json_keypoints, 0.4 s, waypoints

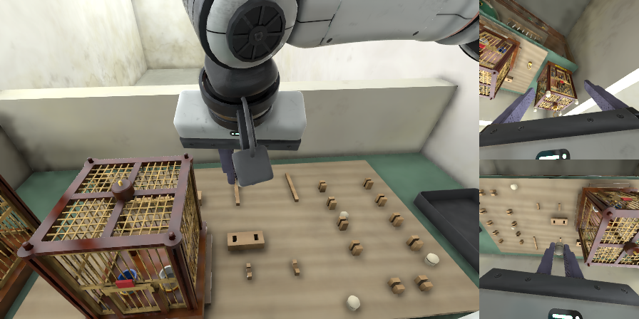R 399 -157 345, 36 -19 -91, 46 89 0, 23. L 340 382 430, 47 18 -87, -35 94 0, 128. Base. Head -25 37. Camera 149 -37 588, 72 -34 -60, -42 -91 0
{"right": {"points": [355.8, -134.4, 455.0, 389.3, -176.3, 345.6, 408.9, -138.6, 345.4]}, "left": {"points": [283.6, 361.1, 533.6, 314.2, 451.6, 430.0, 365.7, 312.9, 429.6]}, "base": [0.0, 0.0, 0.000], "head": [-0.434, 0.647]}

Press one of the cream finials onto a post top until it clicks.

{"right": {"points": [362.5, -39.1, 477.0, 411.1, -51.2, 367.5, 412.1, -31.2, 367.6]}, "left": {"points": [283.6, 361.4, 533.5, 314.2, 451.9, 429.8, 365.7, 313.1, 429.6]}}
